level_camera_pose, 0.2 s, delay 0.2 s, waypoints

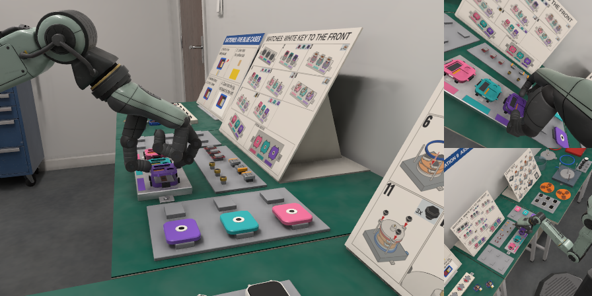R -109 216 598, 0 100 0, 97 0 25, 23, tips 22 27 130, 23 84 130, 8 54 75, -14 52 67. Camera 1050, -1 28 96, 100 3 0
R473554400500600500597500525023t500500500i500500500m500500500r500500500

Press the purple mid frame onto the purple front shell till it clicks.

R473556400500600500597500525008t501516494i502485494
